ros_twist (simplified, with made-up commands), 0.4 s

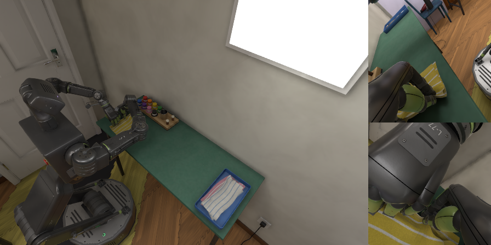R 467 161 28, 0 -6 -100, -6 100 -6, 0, tips 14 43 125, 23 51 126, 4 51 125, -13 47 122, -28 49 109. L 366 148 29, 0 -4 -100, 2 100 -4, 0, tips 12 -39 125, 17 -51 125, 5 -51 126, -12 -47 122, -28 -49 110. Base. Camera -56 -827 1076, 54 44 -72, 66 -75 5

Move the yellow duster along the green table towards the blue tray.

right_twist: {linear: {x: -0.001, y: -0.001, z: 0.030}, angular: {x: 0.00, y: 0.00, z: 0.00}}
right_gripper: {position: 0.000}
right_thumb: {thumb_x: 0.000, thumb_y: 0.000, thumb_z: 0.000}
right_index: {index_x: -0.001, index_y: -0.003, index_z: -0.002}
right_middle: {middle_x: 0.000, middle_y: 0.000, middle_z: 0.000}
right_ring: {ring_x: 0.000, ring_y: 0.000, ring_z: 0.000}
right_little: {little_x: 0.000, little_y: 0.000, little_z: 0.000}
left_twist: {linear: {x: -0.001, y: 0.000, z: 0.028}, angular: {x: 0.00, y: 0.00, z: 0.00}}
left_gripper: {position: 0.000}
left_thumb: {thumb_x: 0.000, thumb_y: 0.000, thumb_z: 0.000}
left_index: {index_x: 0.000, index_y: 0.000, index_z: 0.000}
left_middle: {middle_x: 0.000, middle_y: 0.000, middle_z: 0.000}
left_ring: {ring_x: 0.000, ring_y: 0.000, ring_z: 0.000}
left_little: {little_x: 0.000, little_y: 0.000, little_z: 0.000}
cmd_vel: {linear: {x: 0.000, y: 0.000}, angular: {z: 0.000}}
